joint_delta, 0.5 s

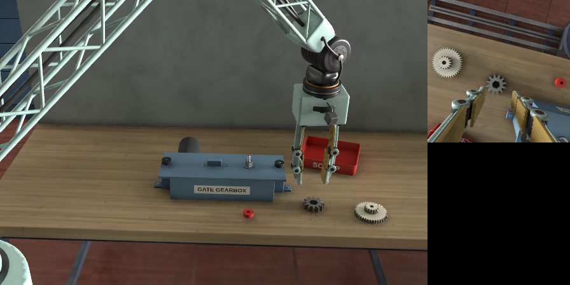R joints 58 45 90 0 44 -65, 481 -731 101, 1 0 -100, -11 99 -1, 56. Torso joints 150. Base. Camera -731 -521 884, 87 3 -50, 4 -100 1

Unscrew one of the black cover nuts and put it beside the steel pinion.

R439467520497520708484 B500500500
